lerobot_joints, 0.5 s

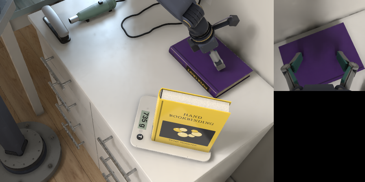R joints -27 82 -38 56 -98 -35 -62, 763 151 44, 46 23 -86, 44 -90 0, 96. Camera 594 -551 817, -5 56 -83, 99 16 4
{"j1.pos": -27.0, "j2.pos": 81.8, "j3.pos": -38.1, "j4.pos": 56.4, "j5.pos": -98.2, "j6.pos": -34.8, "j7.pos": -62.3, "grip.pos": 99}

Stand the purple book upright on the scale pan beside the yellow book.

{"j1.pos": -26.3, "j2.pos": 84.0, "j3.pos": -37.4, "j4.pos": 54.8, "j5.pos": -97.4, "j6.pos": -33.8, "j7.pos": -62.9, "grip.pos": 100}
